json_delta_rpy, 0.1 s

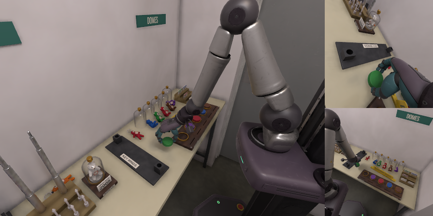R 455 -60 937, 2 -11 -99, 98 19 0, 51, tips 14 14 125, 24 79 125, 6 79 125, -10 41 58, -22 41 52. Base. Camera 346 510 1499, 19 -82 -54, -97 -23 0

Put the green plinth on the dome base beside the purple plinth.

{"arm": {"position": {"x": -10.7, "y": -20.1, "z": -5.2}, "rotation": {"roll": -0.3, "pitch": -0.1, "yaw": -3.8}, "grip": 0.37}}
